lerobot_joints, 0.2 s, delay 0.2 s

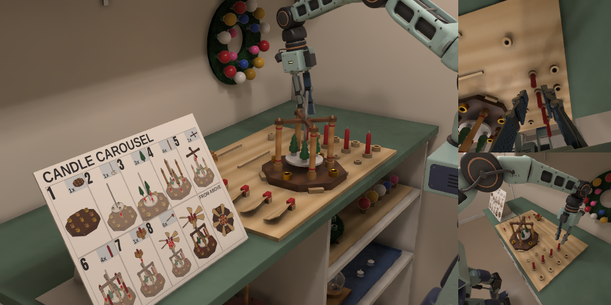R joints 19 57 2 56 -5 80 -16, 587 -198 123, -24 1 -97, -1 -100 -1, 32. Torso joints 416. Base. Camera -272 1395 649, 55 -76 -35, -81 -59 0
{"j1.pos": 18.5, "j2.pos": 56.6, "j3.pos": 1.5, "j4.pos": 56.5, "j5.pos": -5.0, "j6.pos": 80.3, "j7.pos": -15.6, "grip.pos": 23, "t1.pos": 415.7, "forward.pos": 0.0, "left.pos": 0.0, "turn_left.pos": 0.0}

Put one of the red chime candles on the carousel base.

{"j1.pos": 18.4, "j2.pos": 58.5, "j3.pos": 1.5, "j4.pos": 56.9, "j5.pos": -4.9, "j6.pos": 77.9, "j7.pos": -15.4, "grip.pos": 23, "t1.pos": 415.7, "forward.pos": 0.0, "left.pos": 0.0, "turn_left.pos": 0.0}
